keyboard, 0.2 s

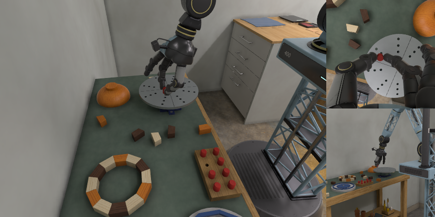R 5 351 557, -32 94 -8, -45 -7 89, 14, tips 0 -20 176, 30 100 174, 0 17 178, -30 100 173. Base. Camera 490, -1 63 78, 100 1 0

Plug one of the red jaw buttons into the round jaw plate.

> a1 f4 w3 x14
